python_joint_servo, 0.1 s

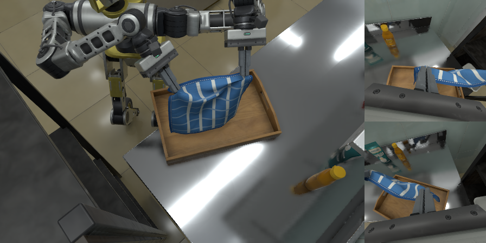R joints 106 -16 -60 80 -114 85 47, 379 246 323, 48 55 -68, 75 -66 -1, 2. L joints 117 103 -58 123 -86 98 26, 311 450 325, 75 11 -65, 14 -99 0, 2. Torso joints 334. Camera 778 296 962, -41 -3 -91, -7 100 0
right.servo_j([1.847, -0.282, -1.056, 1.395, -1.994, 1.492, 0.821])
right.gripper.move(0.002)
left.servo_j([2.044, 1.798, -1.020, 2.148, -1.505, 1.713, 0.462])
left.gripper.move(0.002)
torso.move(0.334)

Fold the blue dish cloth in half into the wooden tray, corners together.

right.servo_j([1.896, -0.259, -1.098, 1.545, -1.937, 1.512, 0.981])
right.gripper.move(0.000)
left.servo_j([2.116, 1.922, -0.988, 2.242, -1.406, 1.757, 0.442])
left.gripper.move(0.000)
torso.move(0.332)
